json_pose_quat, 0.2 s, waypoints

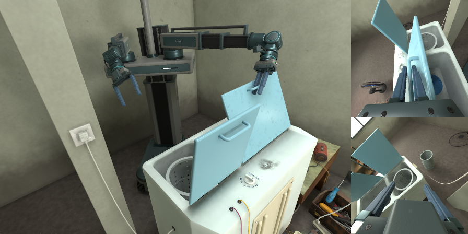R 606 51 1064, 59 45 -67, 11 -87 -49, 80. L 560 590 1050, 60 -35 -72, -69 -68 -24, 13. Camera 1334 378 1368, -86 -16 -48, -13 99 -10
{"right": {"position": [0.606, 0.051, 1.064], "rotation": [0.258, -0.913, 0.029, -0.316], "gripper": 0.080}, "left": {"position": [0.560, 0.590, 1.050], "rotation": [0.031, 0.838, -0.398, 0.373], "gripper": 0.013}}

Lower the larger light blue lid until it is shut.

{"right": {"position": [0.607, 0.051, 1.063], "rotation": [0.255, -0.914, 0.026, -0.313]}, "left": {"position": [0.539, 0.579, 1.034], "rotation": [-0.106, 0.852, -0.413, 0.303]}}
